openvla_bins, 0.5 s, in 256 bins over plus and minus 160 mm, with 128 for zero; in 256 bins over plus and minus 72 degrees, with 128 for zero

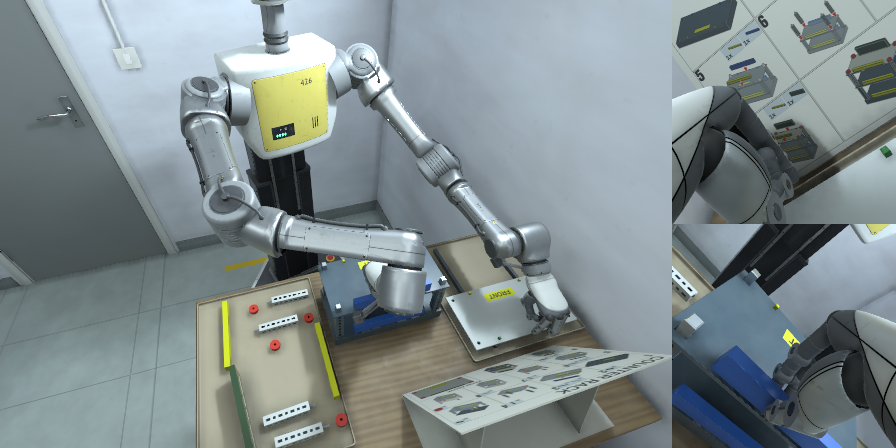R 106 166 816, 22 60 77, -32 -70 64, 8, tips 17 40 135, 26 64 137, 7 63 137, -11 43 71. L 502 265 873, 8 83 55, -26 -51 82, 0, tips 22 -48 87, 19 -52 135, 7 -47 81, -11 -43 72. Base. Camera 871, -2 -71 -71

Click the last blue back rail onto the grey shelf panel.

128 135 136 128 128 128 0 129 145 110 125 115 119 127 116 119 128 128 125 128 128 128 128 128 128 0 128 128 128 128 128 128 128 128 128 128 128 128 128 128 128
